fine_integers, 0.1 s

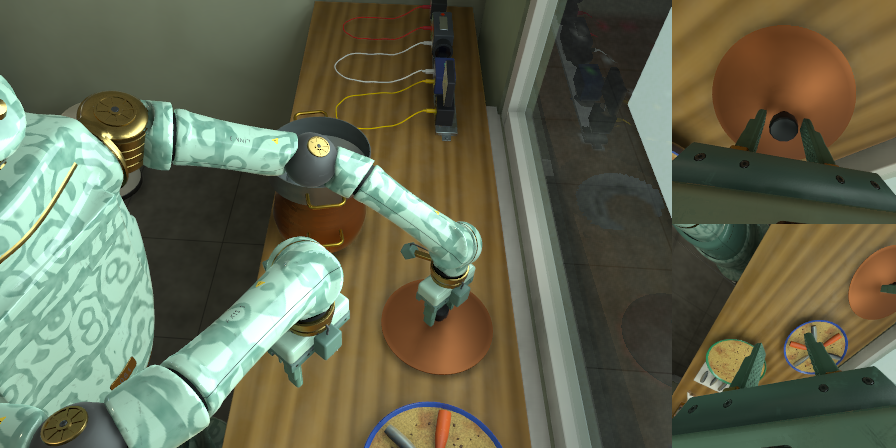R 441 86 299, 1 0 -100, 34 94 0, 55. L 571 401 56, 0 0 -100, 44 90 -1, 48. Base. Camera 633 -279 1068, -25 61 -75, 92 38 0
44149,8632,29931,5423,30850,-14,5545,57115,40142,5605,-7106,-30581,87,4835,0,0,0

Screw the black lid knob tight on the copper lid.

44140,8625,29930,5422,30848,-12,5545,57083,40098,5715,173,-31404,72,4835,8,-2,0
